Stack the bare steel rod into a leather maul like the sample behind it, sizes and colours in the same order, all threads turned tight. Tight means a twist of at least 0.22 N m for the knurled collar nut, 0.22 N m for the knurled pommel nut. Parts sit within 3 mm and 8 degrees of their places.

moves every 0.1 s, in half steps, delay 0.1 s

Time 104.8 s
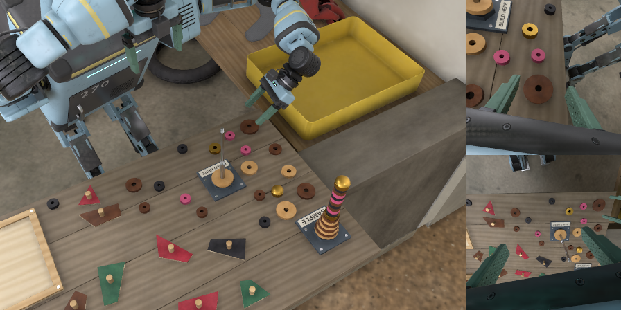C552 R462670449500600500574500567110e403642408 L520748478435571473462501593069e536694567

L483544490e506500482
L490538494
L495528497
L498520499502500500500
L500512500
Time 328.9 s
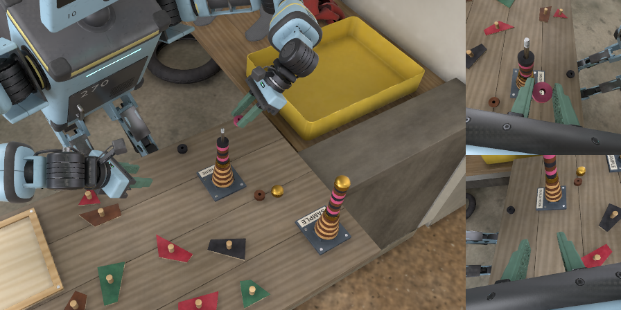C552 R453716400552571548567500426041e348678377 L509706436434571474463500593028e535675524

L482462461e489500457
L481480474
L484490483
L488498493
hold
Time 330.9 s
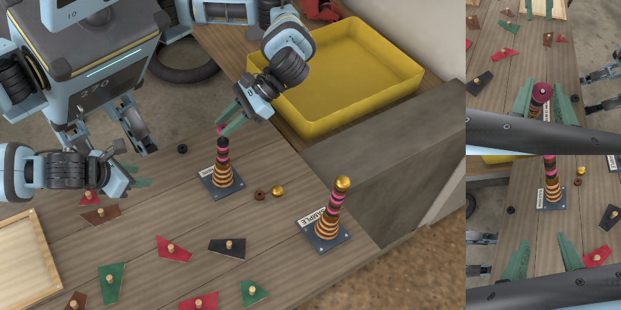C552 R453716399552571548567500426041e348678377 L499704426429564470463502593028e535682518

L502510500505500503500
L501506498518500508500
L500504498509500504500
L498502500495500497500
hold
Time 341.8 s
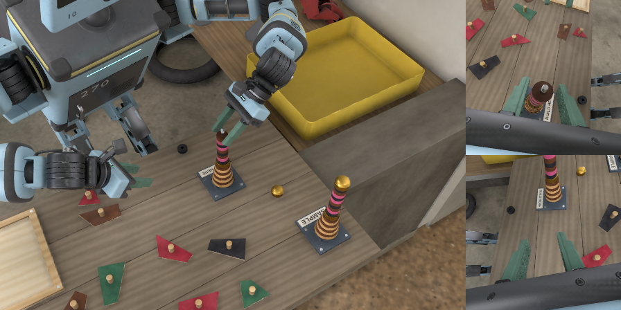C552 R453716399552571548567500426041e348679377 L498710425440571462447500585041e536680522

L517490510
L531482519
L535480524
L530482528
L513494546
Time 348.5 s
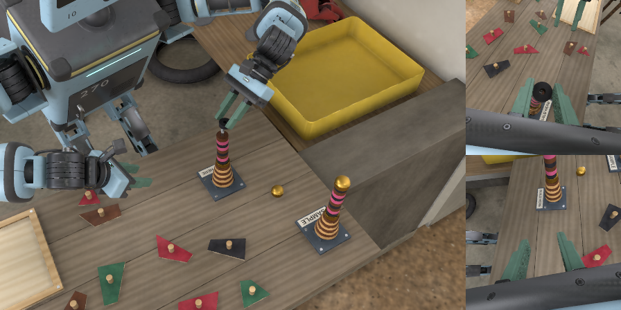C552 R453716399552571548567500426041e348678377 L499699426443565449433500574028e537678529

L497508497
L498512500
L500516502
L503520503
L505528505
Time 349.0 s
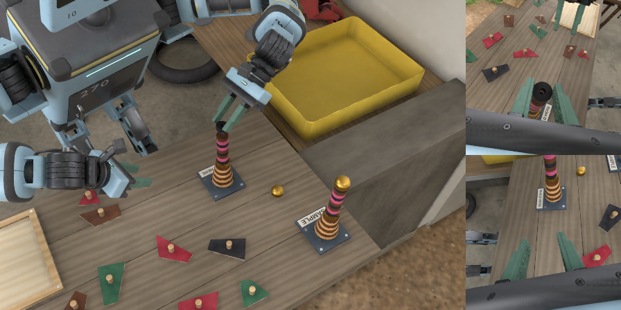C552 R453716400552571548567500426041e348678377 L499700425443563447433501574028e537679529

L505534505499500494500
L503534503498500492500
L502530501509502502500
L502524501519502510500
L500532498520500497500e494488475
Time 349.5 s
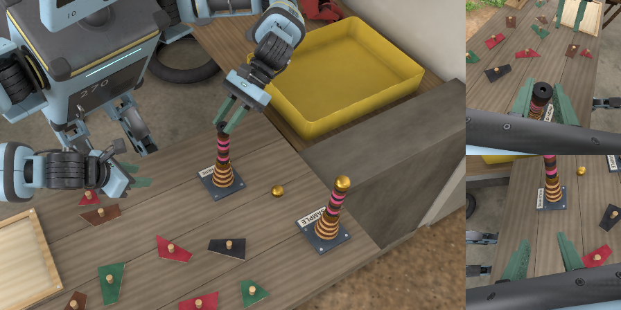C552 R453716400552571548567500426041e348678377 L499702426442562447433501574028e538681529

L497538497516500480500e491474482
L500538500e493478489
L502536500508500490500e498496490
L502534500e500506492
Le499500496
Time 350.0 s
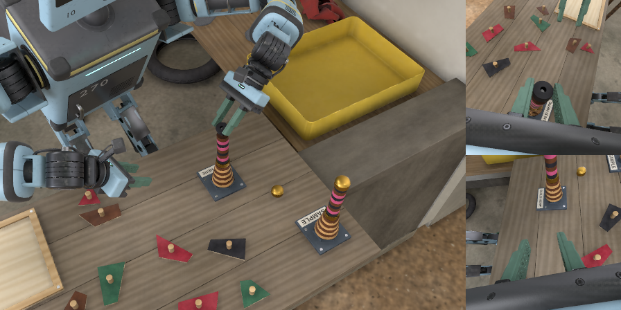C552 R453716400552571548567500426041e348678377 L498703425447568450433502574029e536677528

hold
hold
L502514501505500511500
L505502505501500522500
L503500503489502507500
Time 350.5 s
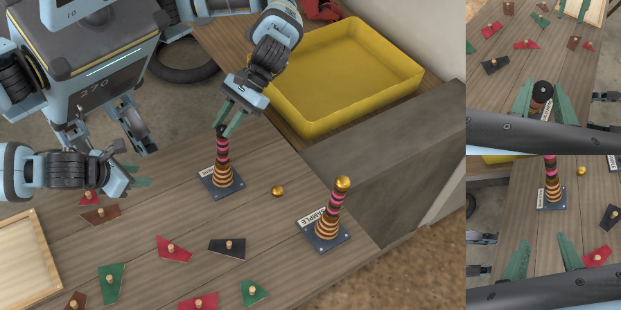C552 R453716399552571548567500426041e348678377 L499705425443566451433497574028e537680528

L500502502482502486500
L496510499498500482500
L495516497518498489500
L499518496519498495500
hold
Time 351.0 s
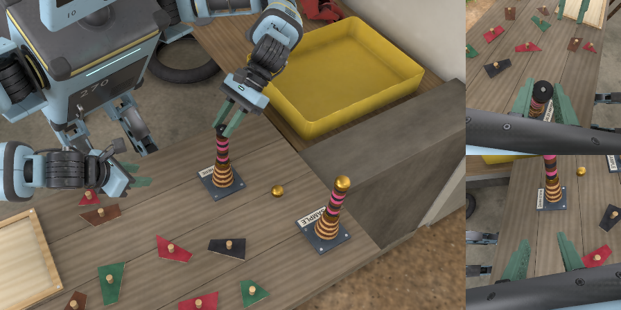C552 R453716400552571548567500426041e348678377 L498705425448569450433502574028e536677527

hold
L498500500494502510500
L498486499488502517500
L502482501489500515500
L505490505495500505500
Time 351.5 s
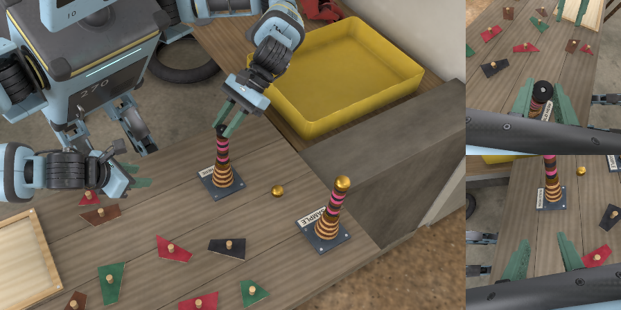C552 R454716399552571548567500426041e348678377 L499703425442563448433500574028e538681530

L503504505493500496500
L500512502490500492500
L502512501503500503500
L502510500520500514500
L499512494520500499500
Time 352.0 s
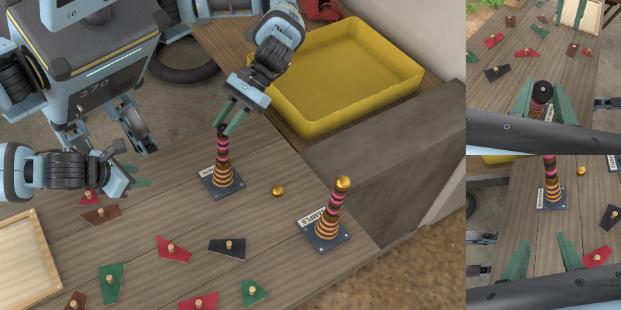C552 R453716400552571548567500426041e348678377 L499705426441561447433500574028e538682530

L495516495513500478500e489462480
L496518499507500478500
hold
hold
hold
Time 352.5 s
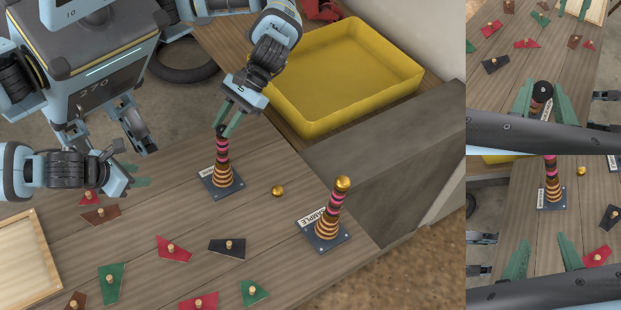C552 R453716400552571548567500426041e348678377 L499705425447570451433501574028e536677527

hold
L500500498497500505500
L500486498492500510500
L502482501494500508500
L503492505499502504500
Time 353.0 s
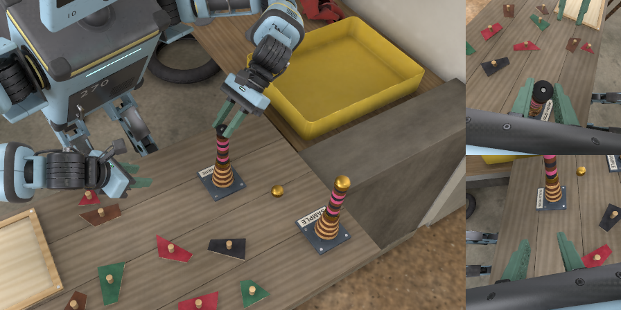C552 R454716399552571548567500426041e348678377 L499704425444566449433500574028e537678529

L503504503506500507500
L502512501508500508500
L500514502495500497500
L499510502484500483500
L498510499496500483500
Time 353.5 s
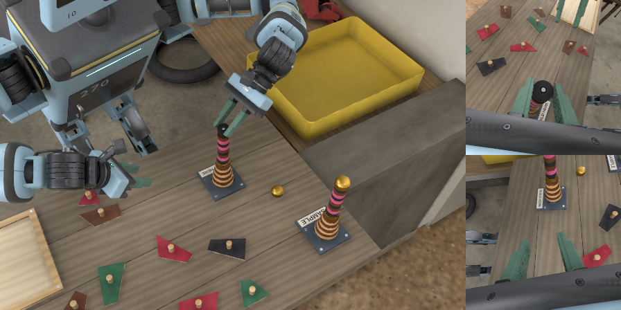C552 R453716399552571548567500426041e348678377 L499705426443565449433500574028e538680530

L497516495515500492500
L497516495518500498500
hold
hold
L500516500
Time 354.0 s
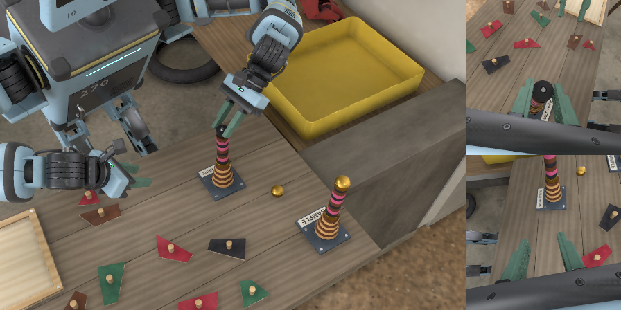C552 R453716400552571548567500426041e348678377 L499705425447570452433501574028e536677527

hold
L498514500502500501500
L498500500494500510500
L498486500486502518500
L502482501487502515500
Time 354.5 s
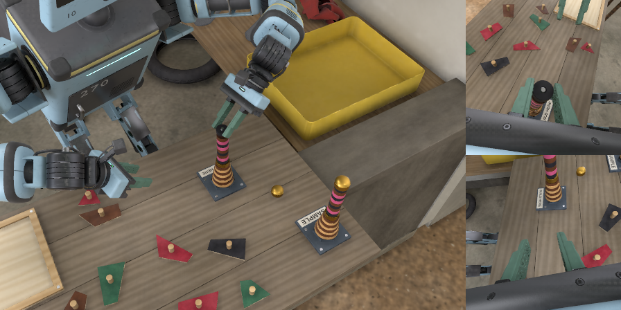C552 R453716399552571548567500426041e348678377 L498704425443564448433500574028e537680529

L505490505493500506500
L503504503493500496500
L500514502492500492500e501498514
L502514501505500503500
L502508500520500514500
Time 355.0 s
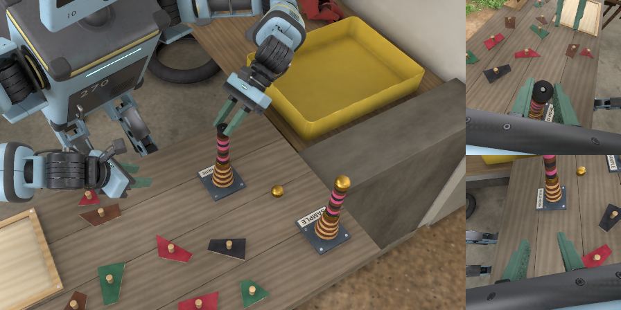C552 R453716400552571548567500426041e348678377 L499705426442561446433502574028e538682531

L499512496520500499500
L495516495513500476500
L495518497506500476500
hold
L502516500
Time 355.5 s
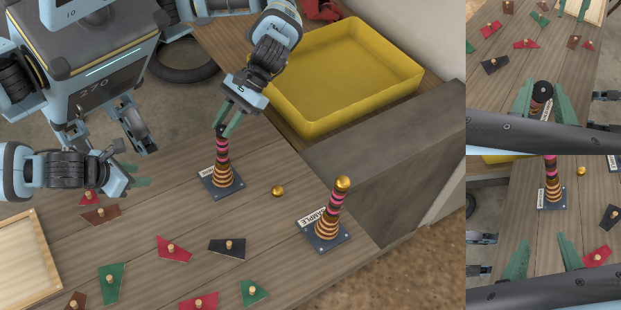C552 R453716400552571548567500426041e348678377 L498705425447570452433501574028e536677527

hold
hold
L500508498499500504500
L500502498492500510500
L498498499487500515500
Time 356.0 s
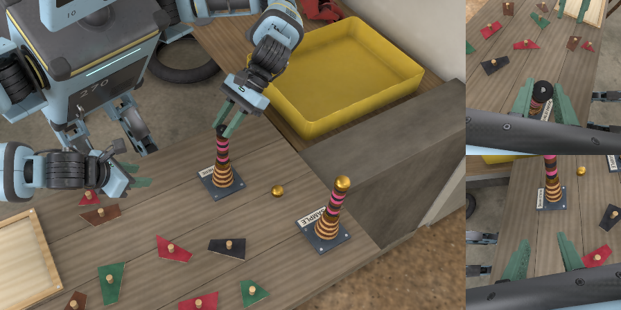C552 R453716400552571548567500426041e348678377 L499705425445566450433500574028e537679528

L498496500485500516500
L500494500488500511500
L500498500495500505500
hold
hold
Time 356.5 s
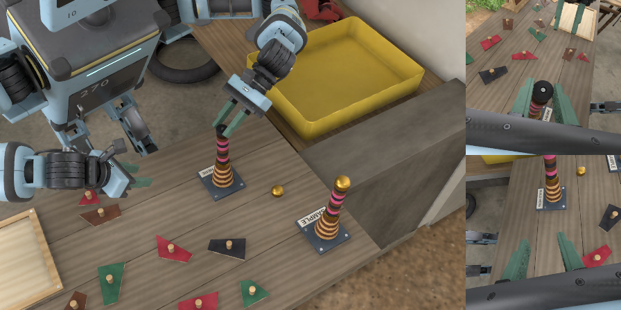C552 R453716399552571548567500426041e348678377 L499705425439558445433500574028e538684531

hold
hold
L498500499
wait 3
L500504500
L500506500
hold
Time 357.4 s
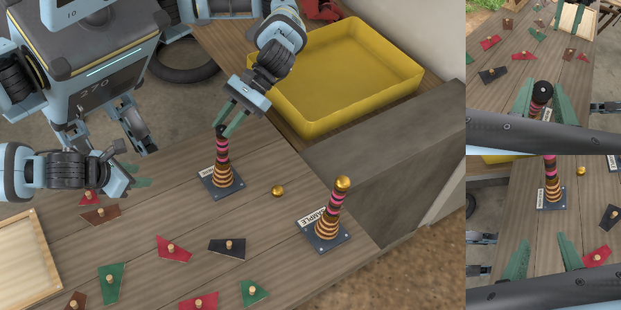C552 R453716400552571548567500426041e348678377 L498705425439558445433500574028e538684531

L500504502
L500506500
L497506497
L498508499
L500510500
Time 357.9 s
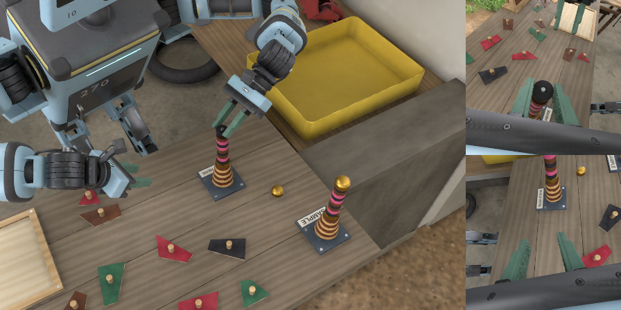C552 R453716400552571548567500426041e348678377 L498705425439557445433500574028e538684531

L500512500
hold
hold
Re498500500 L500508498e500494498
L500506498
L500504498
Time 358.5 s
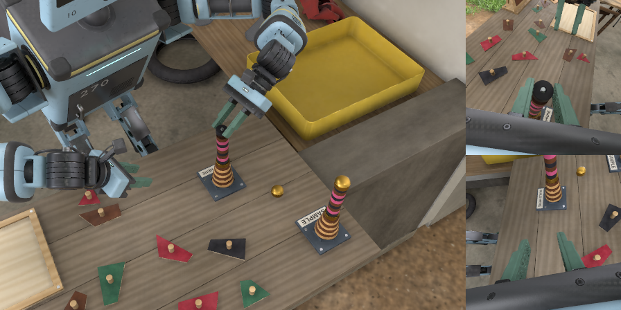C552 R453716400552571548567500426041e348678377 L499705425439557445433500574028e538683531

L500504498
L499504496
hold
L500508498
L500512500
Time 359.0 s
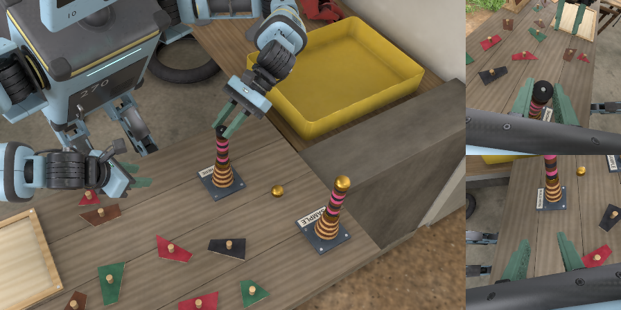C552 R453716400552571548567500426041e348678377 L498705425439557445433500574028e538683530

hold
L500512500
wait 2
L500506498
L500502498
L500500498
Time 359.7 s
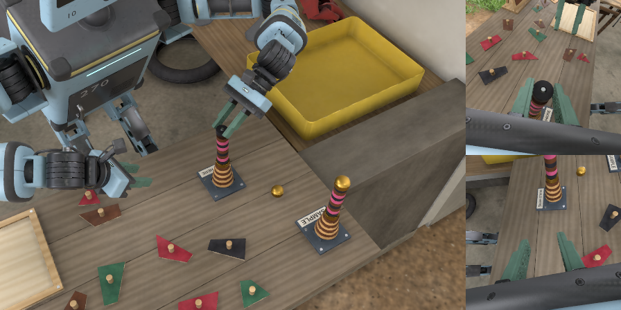C552 R453716400552571548567500426041e348678377 L499705425439558445433500574028e538683531

L498498500
hold
hold
hold
L500502500495500497500
L500504500492500494500
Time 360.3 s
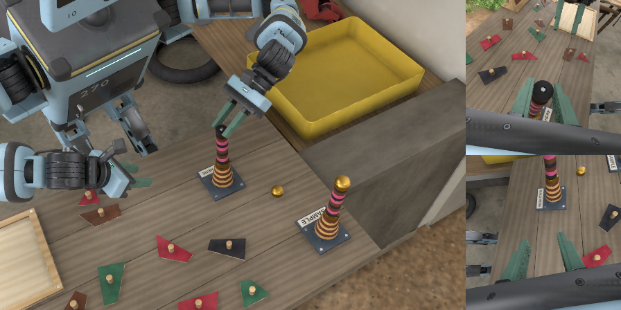C552 R453716399552571548567500426041e348678377 L498705425440558445433501574028e538683531

L500504500493500496500
L501504498
hold
L501504496
L501504496504500501500
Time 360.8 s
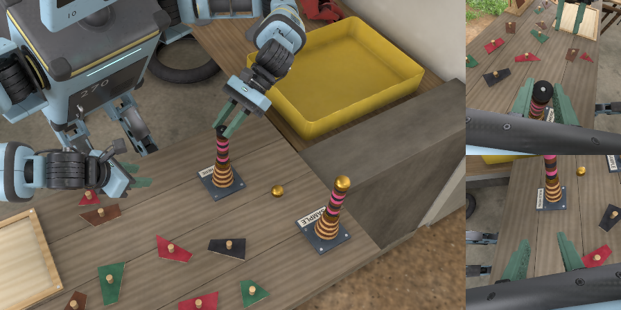C552 R453716400552571548567500426041e348678377 L499705425441557442433505574028e538684532

L501506498505500503500
L500508500505500503500
L499512502505500505500
L498512500505500503500
hold
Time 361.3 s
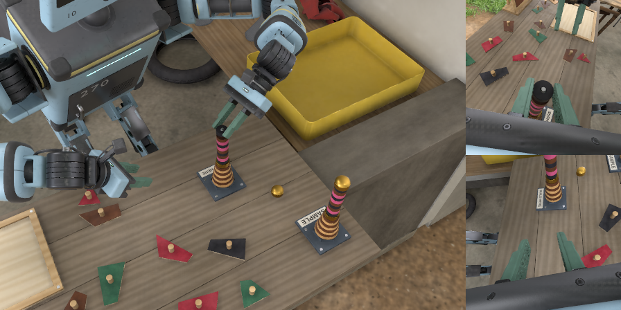C552 R453716400552571548567500426041e348678377 L499705425439557444433501574028e538684531

hold
hold
L498508500499500502500
L496504501498500507500
L496504499
hold
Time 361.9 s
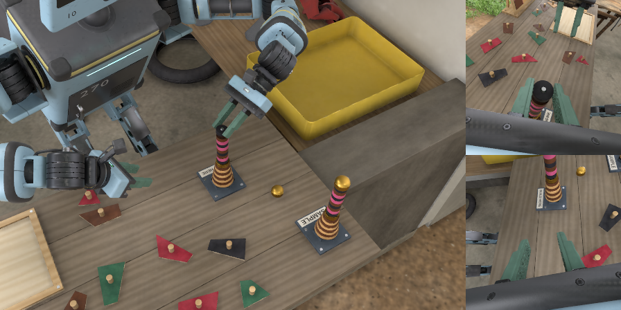C552 R453716400552571548567500426041e348678377 L499705425438554443433500574028e539685532

L493504498500502500500
hold
L496506499501500498500
L496506499505500497500
L498510500505500497500
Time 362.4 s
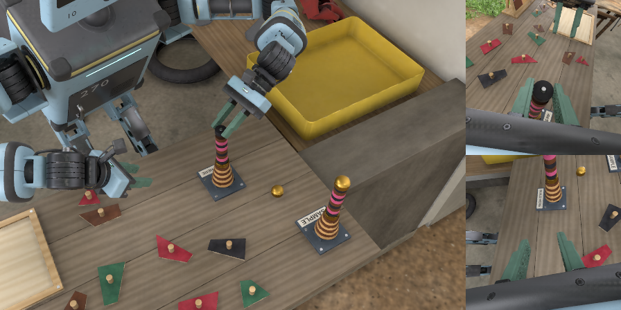C552 R453716400552571548567500426041e348678377 L498705425438555444433500574028e538685531

L502512500505500497500
L502512501
hold
hold
hold
L500504500499502502500
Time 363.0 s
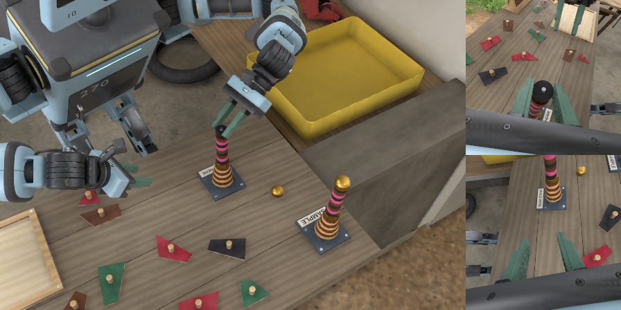C552 R453716400552571548567500426041e348678377 L498705425439557444433500574028e538684531

L502498501494502508500
L502498501494500508500
L500500502495500505500
L498502500494500501500
L498504500496500499500
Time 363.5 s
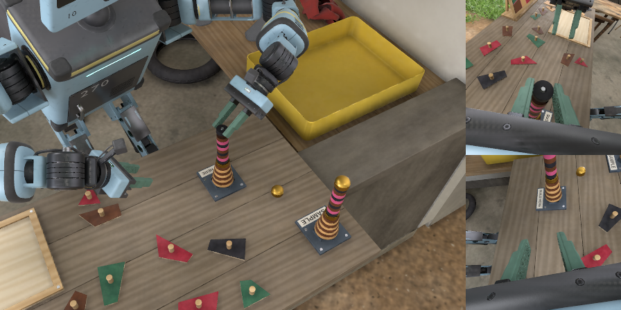C552 R453716399552571548567500426041e348678377 L499705425437551442433501574028e539687533

L500504500503500503500
L500504498510500508500e499492488
L497504497502500500500
L495506497493500489500
L495506497498500492500
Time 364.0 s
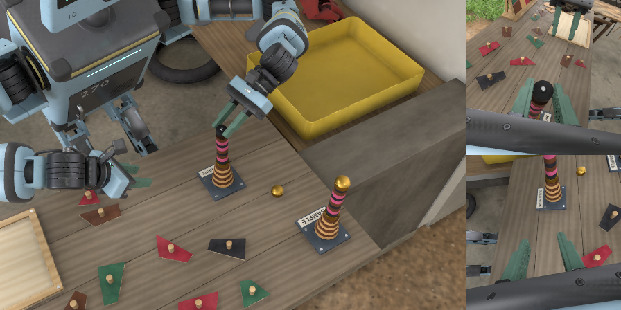C552 R453716400552571548567500426041e348679377 L498705425437551442433502574028e539686533

L497506497510500500500
L500510498514500497500
L502512501508500492500
L502512501
hold
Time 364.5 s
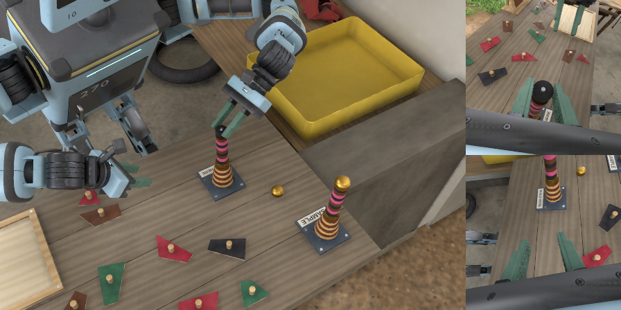C552 R453716400552571548567500426041e348679377 L498705425439557444433501574028e538684531

hold
hold
L500506500497500505500
L500500500494500510500
L500500500494500510500
L500502498494502508500
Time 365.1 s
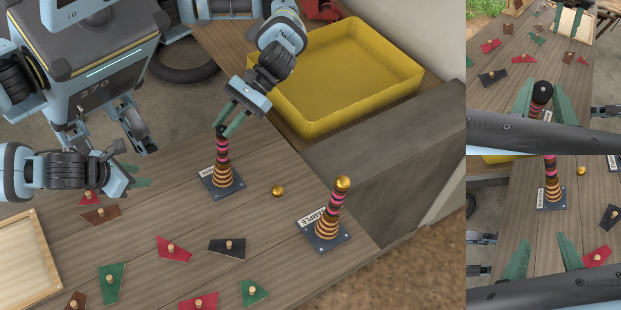C552 R453716400552571548567500426041e348679377 L499705425437552443433500574028e539687532

L497504497
L495504497499500502500
L495504495
L495506495
L495506495500500500500
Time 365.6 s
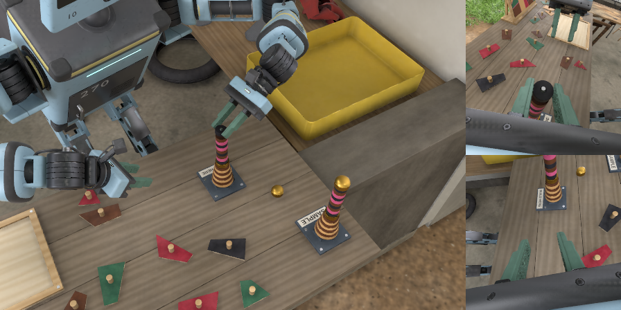C552 R453716400552571548567500426041e348679377 L498705425435549442433500574028e539688532

L497506495501500498500
L497508497503500497500
L500510498507500494500
L502512501510500491500
L505514503512500489500
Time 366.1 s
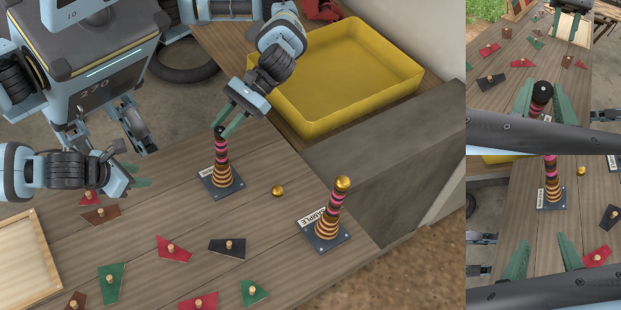C552 R453716400552571548567500426041e348679377 L498705424437552443433500574028e539686531

L505514503508500492500
L502512500
hold
hold
L500506502
L503500503
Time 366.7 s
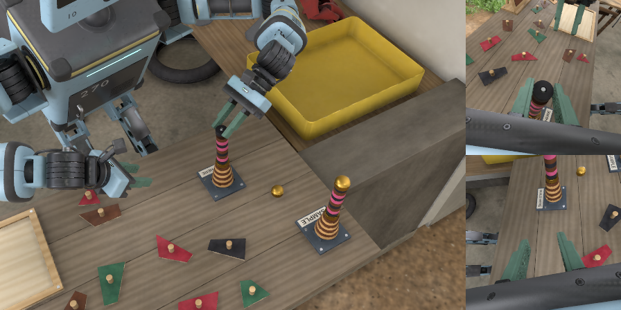C552 R453716400552571548567500426041e348679377 L498705425439557445433500574028e538684531

L505500503
hold
L502502501497500497500
hold
L500504502504500501500
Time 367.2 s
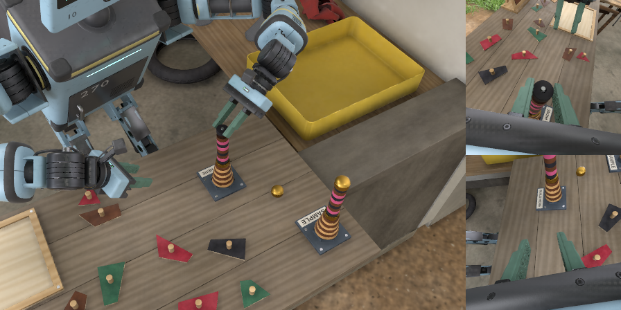C552 R453716400552571548567500426041e348679377 L499705425440558445433502574028e538684532

L500504500512500505500
L500506500506500499500e497486497
L500506500497500488500e499488502
L500508500500500490500
L500510498506500499500
